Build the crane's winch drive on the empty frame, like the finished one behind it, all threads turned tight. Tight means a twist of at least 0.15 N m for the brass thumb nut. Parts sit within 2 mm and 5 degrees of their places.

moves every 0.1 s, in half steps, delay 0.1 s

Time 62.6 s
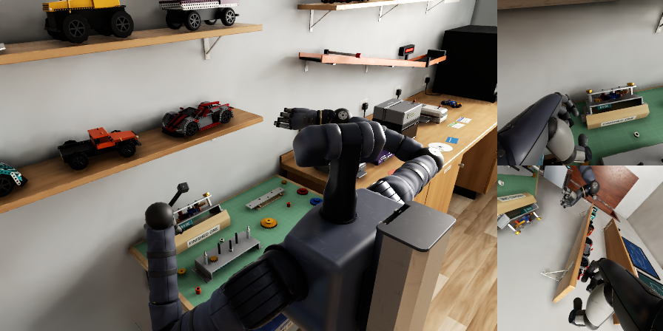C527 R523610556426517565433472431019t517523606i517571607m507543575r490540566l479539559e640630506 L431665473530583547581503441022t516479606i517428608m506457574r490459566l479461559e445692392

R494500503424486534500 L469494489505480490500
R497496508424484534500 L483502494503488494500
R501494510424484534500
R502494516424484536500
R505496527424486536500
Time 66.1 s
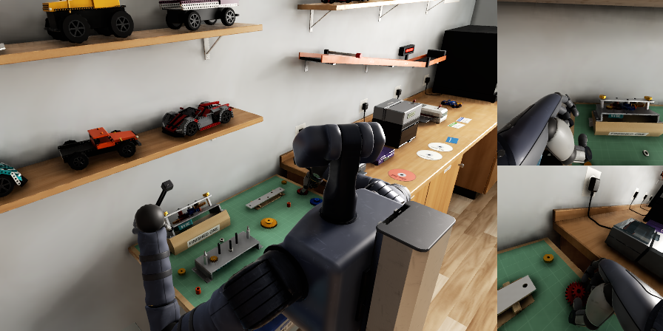C527 R554709596465593513535500594019t517523606i517571607m507543575r490540566l479539559e622667511 L425663472530580553587500451022t516479606i517428608m506457574r490459566l479461559e445693391

R496508502
hold
hold
hold
R502500498t501505500i501495500
hold
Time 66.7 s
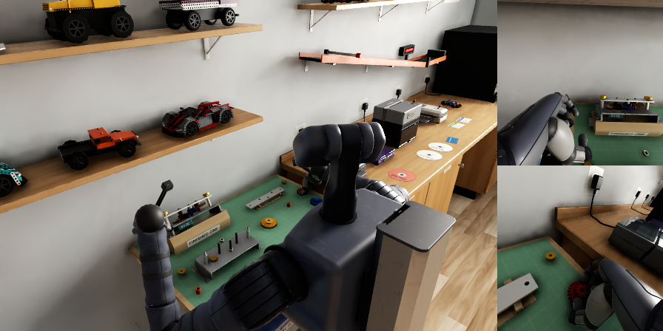C527 R553710596465593513534500594018t517524606i517571607m507543575r490540566l479539559e622667510 L425663472530580553587500451022t516479606i517428608m506457574r490459566l479461559e445693391

Ri500495500
Ri500495500
Rt500498500i500499500
Rt500501499i501497498m500500498r500500498l500500499
Rt500505498i501495497m500500497r500500497l501500497
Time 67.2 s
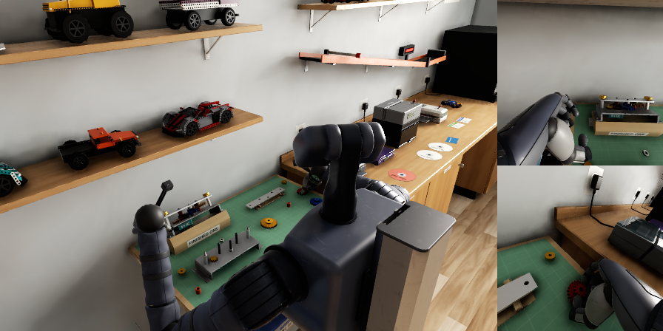C527 R554710596465593513534500594013t518526606i518565608m507543574r490540566l478539559e622667510 L425663472530580553587500451022t516479606i517428608m506457574r490459566l479461559e445693391

Rt500507497i501494497m500500497
R500494498t500508498i501493498m500500497r500500497l501501497
R498484498i501492498m500500497r500500497l501500498
R491472489500498500500m500500497l500500498
R479460472500492500500m500500497r500500497l500500498
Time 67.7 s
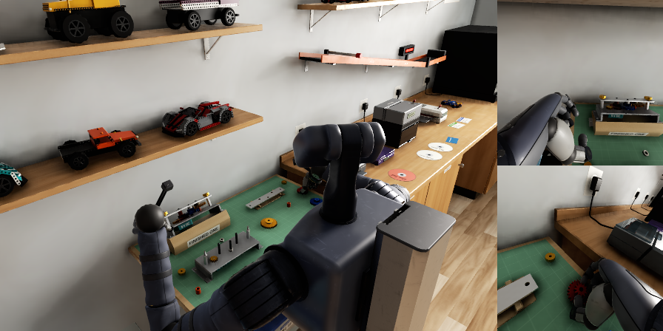C527 R553707595464593513533500594011t517528607i518564608m507543569r490540561l479540555e622666511 L425663472530580553587500451022t516479606i517428608m506457574r490459566l479461559e445693391

R465458454500482500500t501507497m500500497l500500498
R450464436500474500500
R442472425500472500500m500500497r500501498l500501498
R436480421500470500500
R436484421498468500500
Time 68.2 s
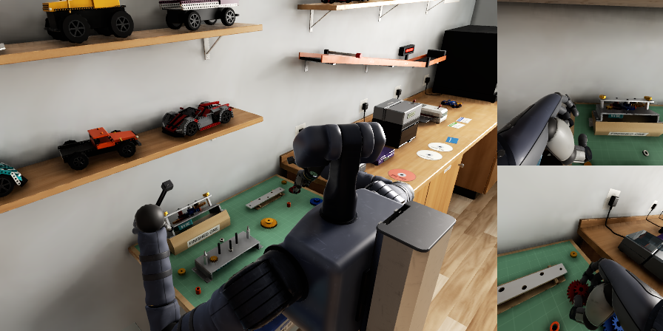C527 R539698577463593505511499599011t518528607i517565608m507543565r490540558l479541552e625664510 L425663472530580553587500451022t516479606i517428608m506457574r490459566l479461559e445693391

R438484421498468500500m500501498r500501499l500501499e494498503
R438482421500470500500e489502505
R436482421500470502500e483510506
R436486421498470502500m500501499r499501499
R438484423500470500500
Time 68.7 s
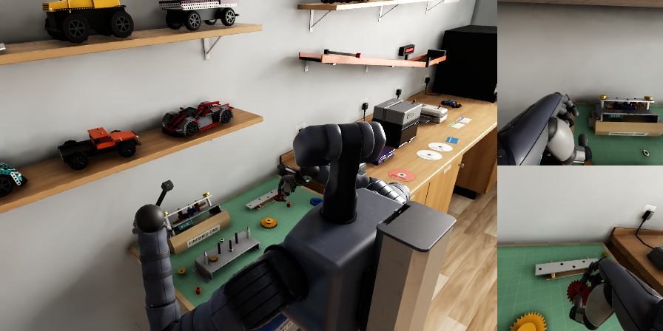C527 R522694554463593493482500598012t518528607i517565608m507545563r490542557l478542551e621666512 L425663472530580553587500451022t516479606i517428608m506457574r490459566l479461559e445693391

R438484423500468500500
R436482421500470500500
R436482421498470500500
R436482423498470500500
R436482423500470502500
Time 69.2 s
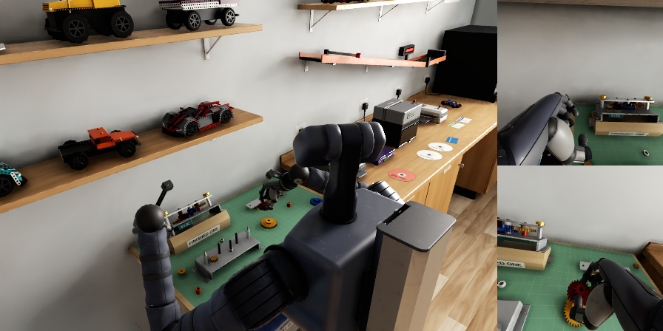C527 R504689532467593483455500589012t518528607i517565608m507545562r490542556l478542551e608672515 L425663472530580553587500451022t516479606i517428608m506457574r490459566l479461559e445692391

R438484421500470502500
R438484421500468500500
R436484421500470500500
R436484421500470500500e425506508
R436484421500470500500
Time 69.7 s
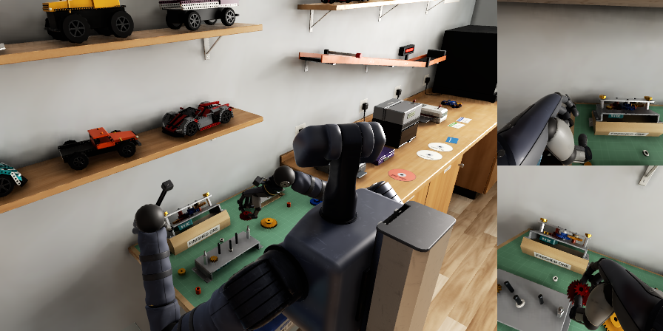C527 R487685510473593474431500572012t518528607i517565608m507545562r490542556l478542551e589676517 L425663472530580553587500451022t516479606i517428608m506457574r490459566l479461559e445693391

R436482421498470500500
R436484421498470500500
R438492425500470502500
R443506428500472502500
R456520443500476500500
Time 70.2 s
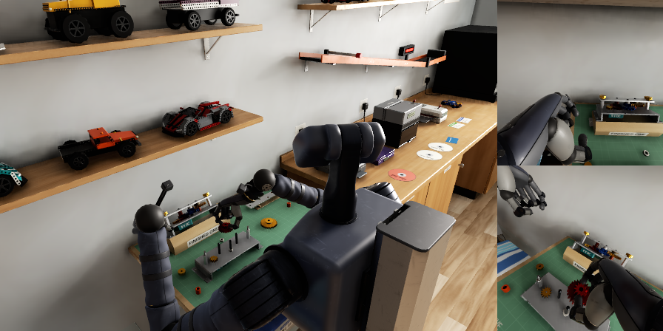C527 R470683488481593467413500550012t518528607i517565608m507545562r490542556l478542551e568678515 L425663472530580553587500451022t516479606i517428608m506457574r490459566l479461559e445693391

R473534467500482500500
R489532487500490502500
R498516498500496502500
hold
R500500500
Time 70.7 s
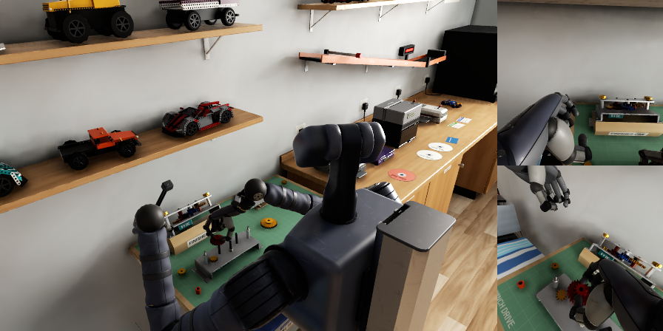C527 R466688484484593466409500541012t518528607i517565608m507545562r490542556l478542551e565680513 L425663472530580553587500451022t516479606i517428608m506457574r490459566l479461559e445693391

hold
R502502498
R504506498502502502500
R504510500
R502508500
R500508500
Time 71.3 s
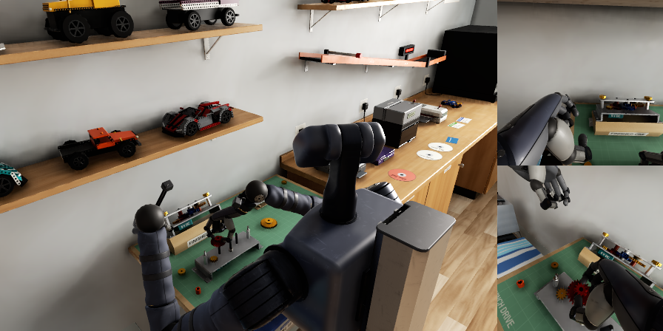C527 R467690484483593467409499542012t518528607i517565608m507545562r490542556l478542551e567681512 L425663472530580553587500451022t516479606i517428608m506457574r490459566l479461559e445693391

R500508500
R500508500
R500510500
R500518500
R500520500
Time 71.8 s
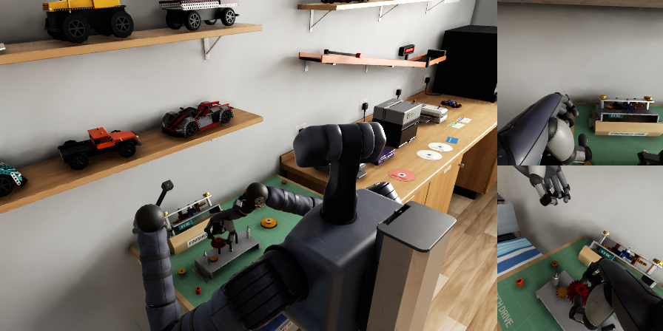C527 R467692484483593467409499542012t518528607i517565608m507545562r490542556l478542551e568682511 L425663472530580553587500451022t516479606i517428608m506457574r490459566l479461559e445693391

R500520500
R500522500
R500520500
R500516500
R500512500t499507497i502492496r500501499
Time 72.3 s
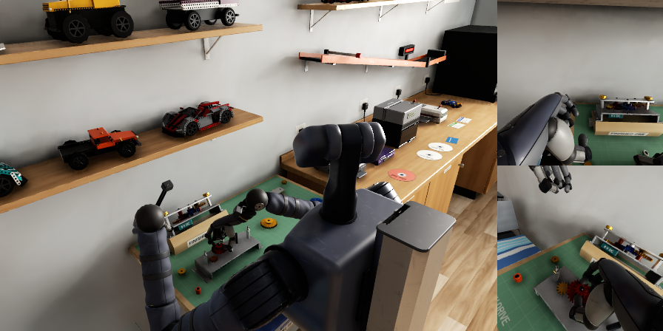C527 R467698484483593467409499542012t518528607i517565608m507545562r490542556l478542551e570684510 L425663472530580553587500451022t516479606i517428608m506457574r490459566l479461559e445693391

R500512500
R500510500
R500508500
R500508500
R500506500
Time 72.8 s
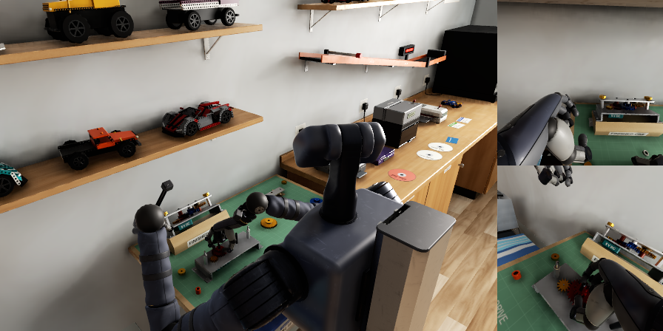C527 R467701484483593467409499542012t517528607i518565608m507545562r490543556l478542551e571685509 L425663472530580553587500451022t516479606i517428608m506457574r490459566l479461559e445693391

R500504500
hold
hold
hold
Rt500503499i500496498 L480498482500492500500
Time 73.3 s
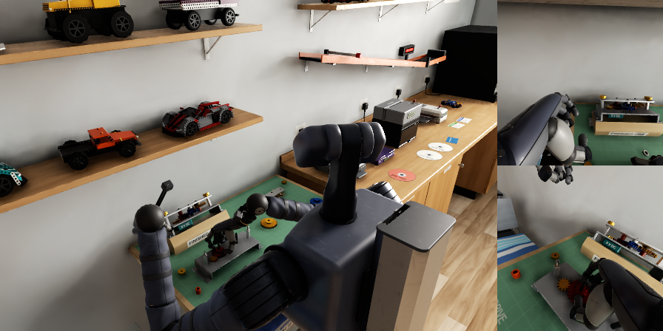C527 R467702484483593467409499542012t517528607i518565608m507545562r490543556l478542551e571686509 L425663472530580553587500451022t516479606i517428608m506457574r490459566l479461559e445693391

R500498500t500499500i500499500 L460496464500486500500
R498488500t500498500i500501500 L458500459500486500500
R500472500t500497500i500503500 L465504468500490500500
R504446502500504502500t500497500i500504500 L480502484500494500500
R509424509498508502500e488468521 L494500495
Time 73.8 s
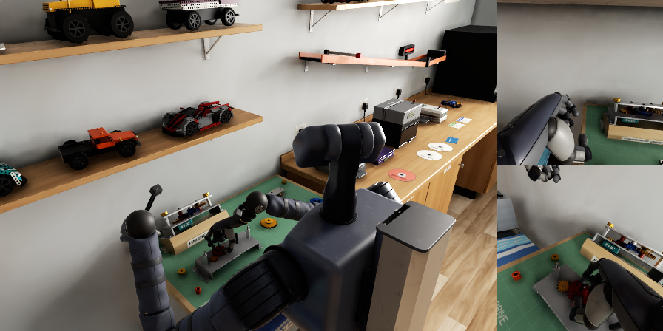C527 R467697484483593467410498543015t517526607i518567608m507545562r490543556l478542551e569684510 L416663464524579556592500460022t516479606i517428608m506457574r490459566l479461559e444693386

R523426527496514502500t500499500m500499505r500498503l500499503
R540442544498516504500i499501500m500499506r500498506
R556468560496518504500i499500499m500500506r500499504l501498506
R567494573496520504500m500500506r500500503
R568510576496520504500t500501500m500500505r500500502l500500503
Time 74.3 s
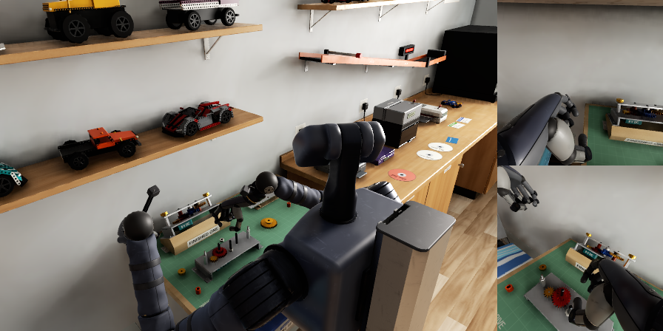C527 R479683497474591467418497557018t517524607i517569608m507544569r490541561l479539557e581678516 L416663463524579556592500461022t516479606i517428608m506457574r490459566l479461559e444693385

R568518576496520504500m500499505r500500502l500500502
R568520576496520504500r500500502l500500502
R568520578496520504500r500500502
R568520578495520506500r500500502
R568520576495520506500r500500502
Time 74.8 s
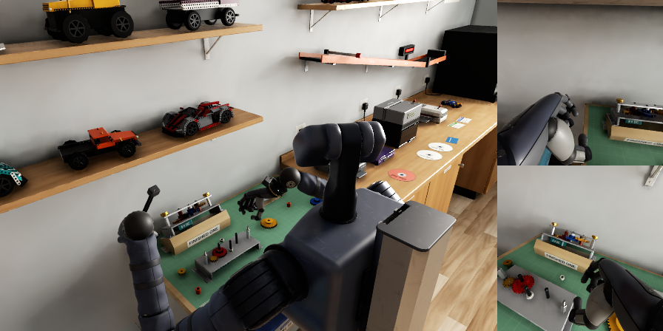C527 R495687517465588469429497571016t517525607i517569607m507543574r490541564l478539559e608674513 L416663463524579556592500461022t516479606i517428608m506457574r490459566l479461559e444693385

R568518576496520504500
R568518576498520504500r500499501
R568520576498520504500e568452485
R568520576496520504500
R568518578496520504500
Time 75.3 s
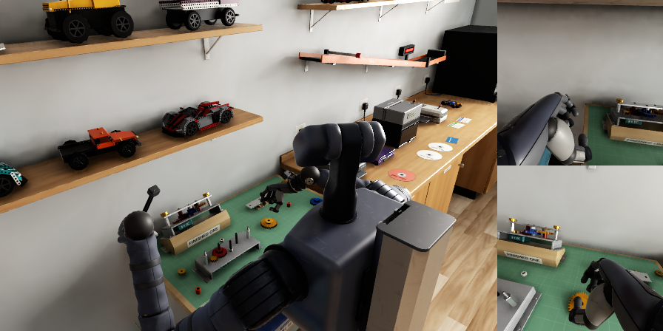C527 R514692538456586473444497583016t517525607i517569607m507543574r490540566l478539559e628663508 L416663463524579556592500461022t516479606i517428608m506457574r490459566l479461559e444693385

R568518576496520504500
R566520575495520506500
R566520575496520504500
R563522571498520504500
R554526564498518504500
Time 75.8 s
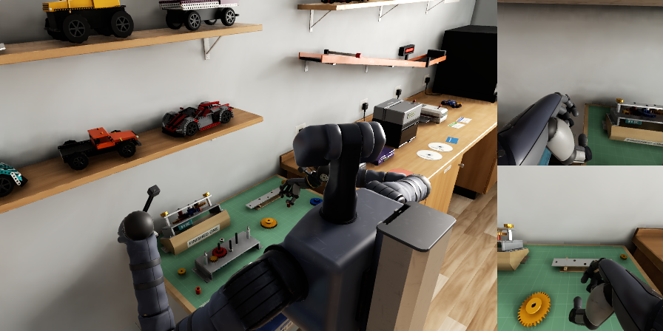C527 R532698559448583479461499592016t517525607i517569607m507543574r490540566l478539559e637652506 L416663463524579556592500461022t516479606i517428608m506457574r490459566l479461559e444693386

R533530546498514502500
R513530528498510502500
R503520512
hold
hold
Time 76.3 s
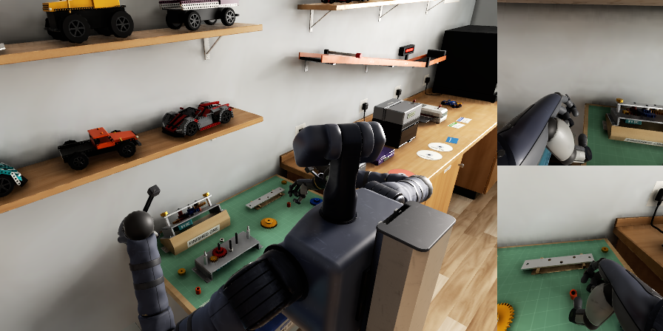C527 R539704569444581482470500595016t517525607i517569607m507543574r490540566l478539559e636655505 L416663463524580556592500461022t516479606i517428608m506457574r490459566l479461559e444693386

hold
hold
R492510497
R487522495t500501499i500499500
R485524494
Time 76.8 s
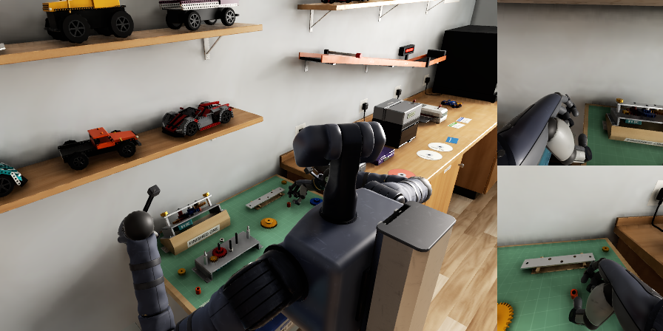C527 R537707568444581482470500595016t517525607i517569607m507543574r490540566l478539559e635658505 L416663463524579556592500461022t516479606i517428608m506457574r490459566l479461559e444693386

R487520495
R488518495
R490514497
hold
hold
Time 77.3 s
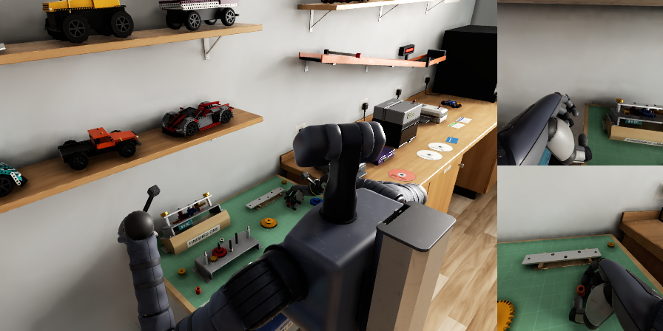C527 R534711567444581482470500595015t517526606i517568607m507543574r490540566l478539559e633662505 L416663463524579556592500461022t516479606i517428608m506457574r490459566l479461559e444693385

hold
Rt500504500i500495500
hold
hold
Rt500502500i500495500
hold
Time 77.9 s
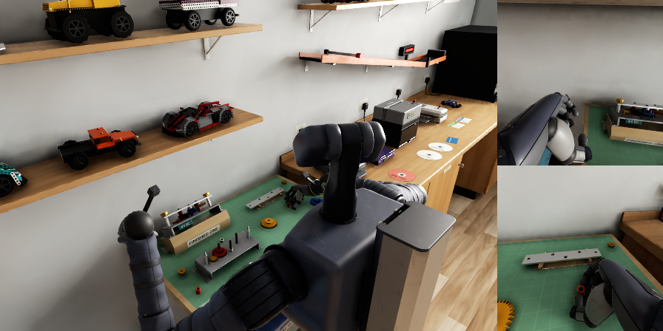C527 R534711567444581482470500595007t517530606i518562608m507543574r490540566l478539559e633662505 L416663463524579556592500461022t516479606i517428608m506457574r490459566l479461559e444693386

Rt500502500i500495500
Rt500503500i500495500
Rt500501500i500499500
Ri500498499m500500499
Rt501503498i501496497m500500497r500500498l501500498
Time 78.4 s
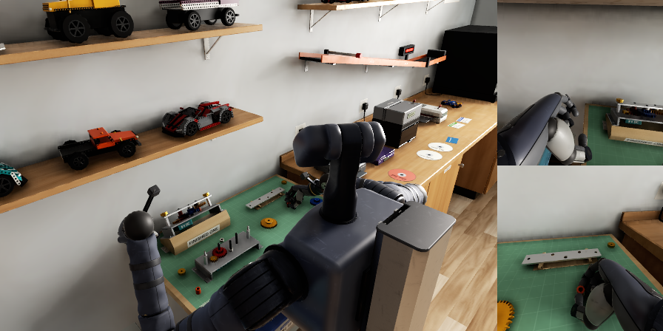C527 R534710567444581482470500595005t517531606i518559608m507543574r490540566l478539559e633662505 L416663463524579556592500461022t516479606i517428608m506457574r490459566l479461559e444693386

Rt501505497i501495496r500500497
Ri501495497m500500497l501501497
R498496498t500506498i501493498m500500497r500500497
R498486496m500500497r500500497l500500498
R491470487500496500500i501493497m500500497l500500498
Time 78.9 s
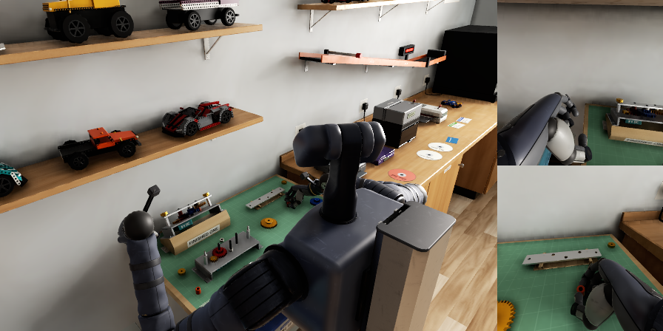C527 R534709567444581482470500595003t518533607i518559608m507543569r490540562l479540556e633661505 L416663463524579556592500461022t516479606i517428608m506457574r490459566l479461559e444693386

R477456471500490500500m500500497r500500497l500500498
R461450452500484500500
R447456432500476500500m500500497r500501497l500501498
R440466423500472500500
R436470421500470500500
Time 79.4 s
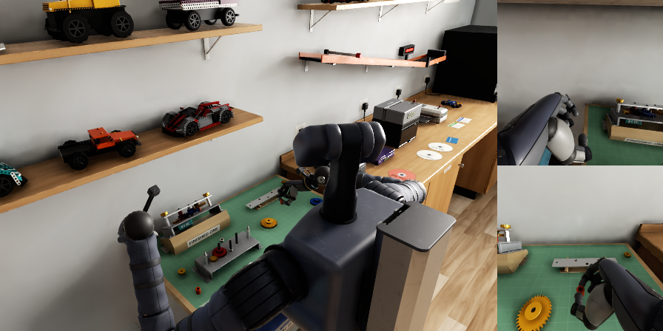C527 R523698552448581473454500589003t518533607i518558608m507544565r490540558l478541553e631661507 L416663463524579556592500461022t516479606i517428608m506457574r490459566l479461559e444693386

R436472419500470500500m500501498r500501499l500501498
R436472417500470500500
R436474417500472500500
R434474419498472500500t499506497m500501499r500501499
R434472421498470500500
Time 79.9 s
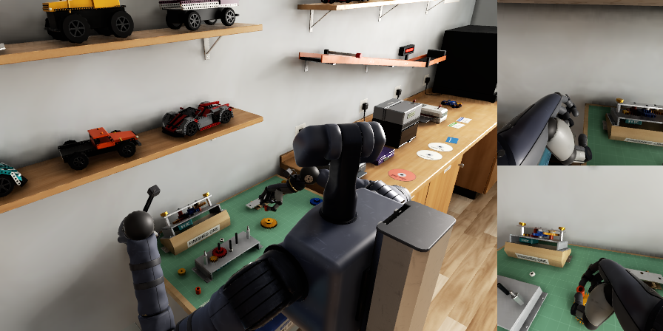C527 R503690526459581459429500571004t518533607i518558608m507545563r490542557l478542551e619669511 L416663463524580556592500461022t516479606i517428608m506457574r490459566l479461559e444693386

R434472419500470502500
R436474419500472502500
R436474417500472500500
R436482421500472500500
R440496425500474500500
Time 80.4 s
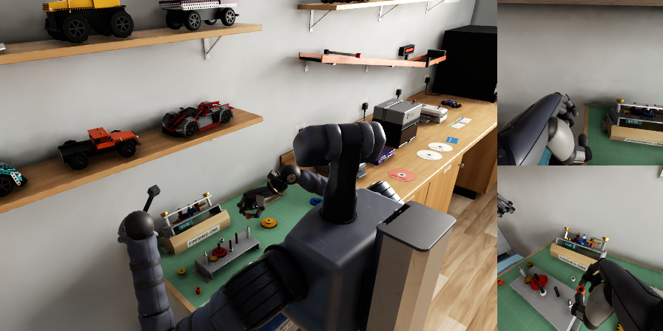C527 R488684506470581450414500551004t517533607i518559608m507545562r490542556l478542551e598676515 L416663463524580556592500461022t516479606i517428608m506457574r490459566l479461559e444693386

R454512441500478500500
R472530465500482500500
R488532485498490500500
R496516496498496502500
hold
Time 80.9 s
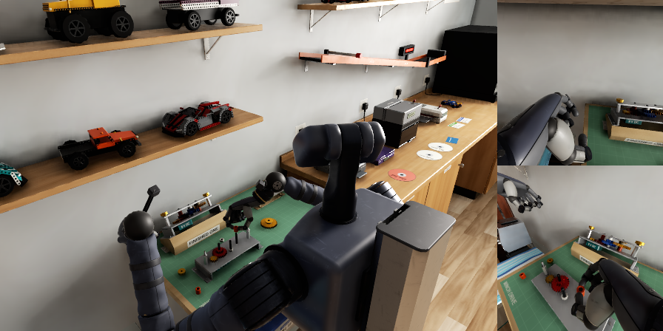C527 R481689496478581446408500538004t517533607i518559608m507545562r490542556l478542551e589680514 L416663463524580556592500461022t516479606i517428608m506457574r490459566l479461559e444693385

hold
R502504500
R502508502500500504500
R502508502
R500508500
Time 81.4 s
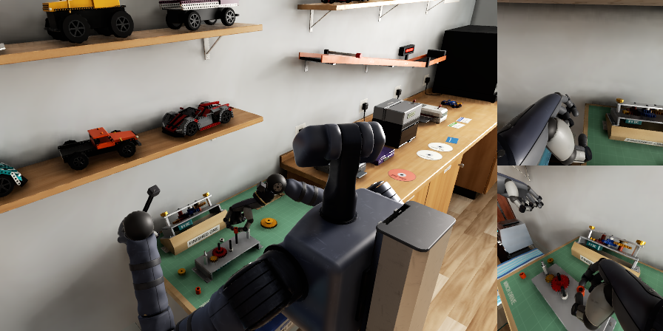C527 R481690497476580445408498538004t517533607i518559608m507545562r490542556l478542551e591681513 L416663463524579556592500461022t516479606i517428608m506457574r490459566l479461559e444693386

R500508500
R500508500
R500508500
R500510500
R500516500
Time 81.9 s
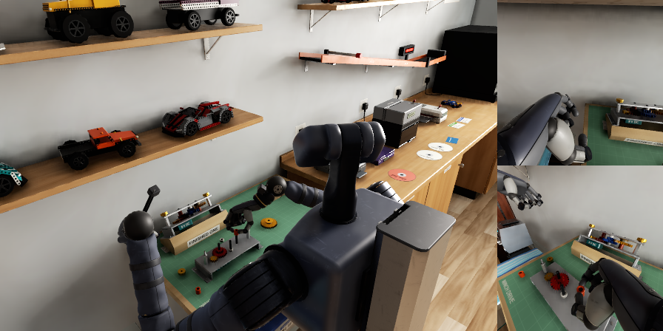C527 R481693497476580445408498538004t517533607i518559608m507545562r490542556l478542551e591682513 L416663463524579556592500461022t516479606i517428608m506457574r490459566l479461559e444693386

R500522500
R500522500
R500522500
R500522500
R500522498
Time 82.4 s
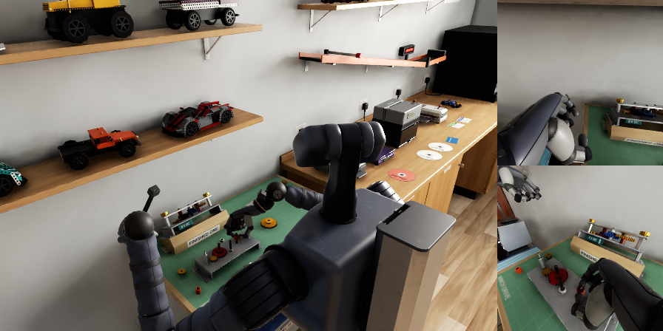C527 R481699497476580445408498538004t517533607i518559608m507545562r490542556l478542551e592683511 L416663463524579556592500461022t516479606i517428608m506457574r490459566l479461559e444693386

R500516500
R500510500
R500506500
R500506500
hold
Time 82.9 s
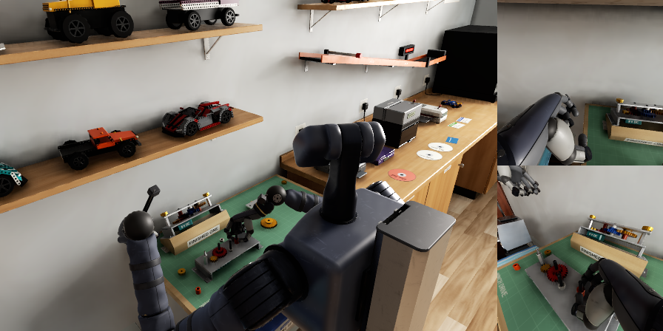C527 R481702496476580445408498538004t517533607i518559608m507545562r490542556l478542551e593684510 L416663463524579556592500461022t516479606i517428608m506457574r490459566l479461559e444693386

hold
hold
Re494518485
Re485538468
Re478548457
Re475548453
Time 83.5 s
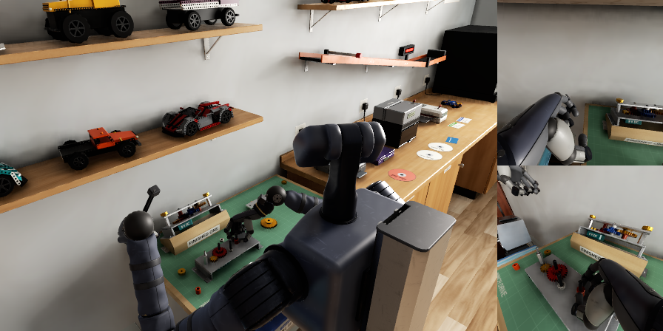C527 R481702497476580446408498538004t517533607i518559608m507545562r490542556l478542551e590691504 L416663463524579556592500461022t516479606i517428608m506457574r490459566l479461559e444693386

Re471544451
Re474534457
hold
hold
R500500500t500505497i501495497r500501500
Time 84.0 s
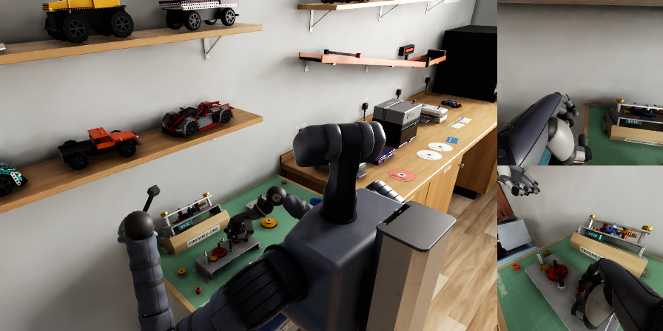C527 R481702496476580446408498538004t517533607i518559608m507545562r490542556l478542551e585698496 L416663463524579556592500461022t516479606i517428608m506457574r490459566l479461559e444693385

R500498500t500502499i500498499
R500492500t500499500i500501500r500499500
R502482502t500497500i500502500r500499500
R507460507502500500500t500496500i500503500
R515444512502502498500t500495500i500504500
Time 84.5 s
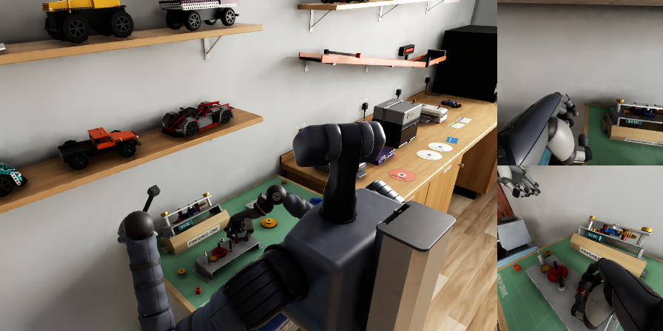C527 R482697497476581446408498538008t517530607i518561608m507545562r490542556l478542551e585697498 L416663463524579556592500461022t516479606i517428608m506457574r490459566l479461559e444693385

R531442527506502497500t499491502i498510500m500499505r500498502l500499501
R551454546511504493500t500494501m500499506r500499506l501498505
R566474557513504491500t500496499i499506499m500500506l500498504e544474525
R574494564513504491500m499500506r500500504l501498506
R576506564513504493500t500500499m499499505r500500502
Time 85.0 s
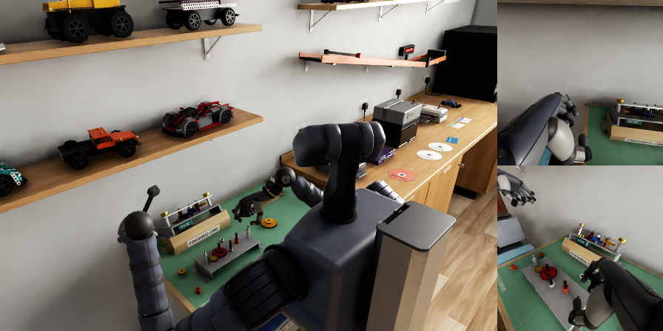C527 R494688508479586454409499541020t517523607i517571608m507545569r491540562l478540555e594690505 L416663463524579556592500461022t516479606i517428608m506457574r490459566l479461559e444693386

R576510564513504493500m500499504r500500502l501500504
R573512566513504491500r500500502l500500502
R573512566513504491500m500500501r500500502
R575510566515504492500m500500501r500500502
R576510564515504492500
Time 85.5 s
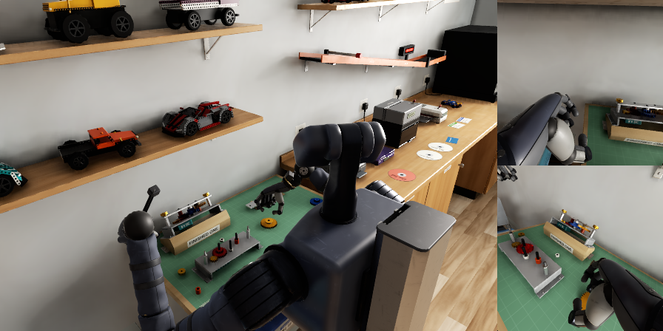C527 R515691527483593466411500545020t517523606i517571607m506543574r491540565l479539559e612682505 L416663463524579556592500461022t516479606i517428608m506457574r490459566l479461559e444693386

R576510564513504491500e547478491
R574512564513504491500
R573512566515504492500
R575512566515504492500
R576510564513506491500
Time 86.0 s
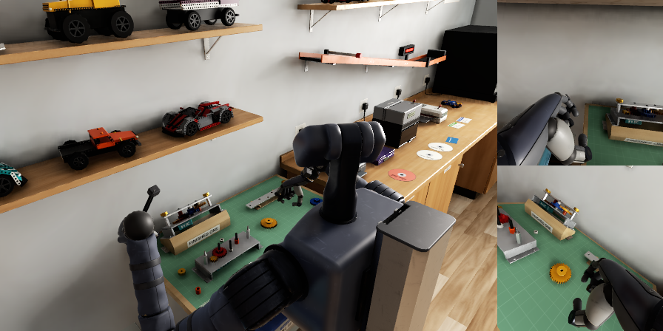C527 R538695548490598481413501549019t517523606i517571607m506543574r491540566l479539559e625676503 L416663463524579556592500461022t516479606i517428608m506457574r490459566l479461559e444693385

R574510564513506491500
R573510566515504492500
R573512566515504492500
R572516562513504491500
R566522557513504493500
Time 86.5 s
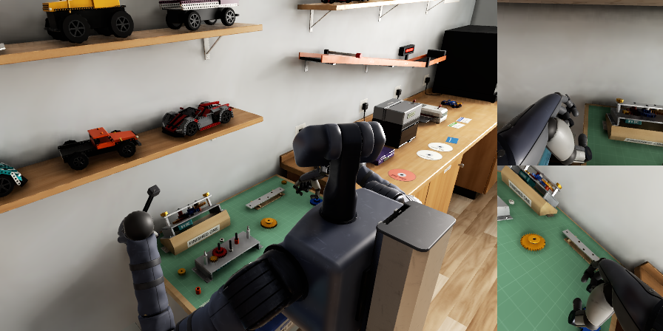C527 R557697565496600492415501553019t517523606i517571607m506543574r491540566l479539559e631671500 L416663463524579556592500461022t516479606i517428608m506457574r490459566l479461559e444693385

R550528544511504493500
R531532527509504495500
R515522514
R504508504502500498500
hold
